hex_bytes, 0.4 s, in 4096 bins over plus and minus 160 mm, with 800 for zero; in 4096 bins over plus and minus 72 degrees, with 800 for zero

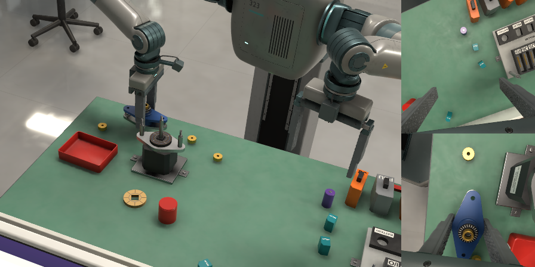R -79 998 1325, -1 100 0, -35 0 -94, 58. L 318 786 946, 0 100 0, 83 0 -56, 128. Camera 1051, 5 62 79, 100 -8 0

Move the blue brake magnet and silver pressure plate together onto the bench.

7FD7F796D8008008009CF800800800800800800000
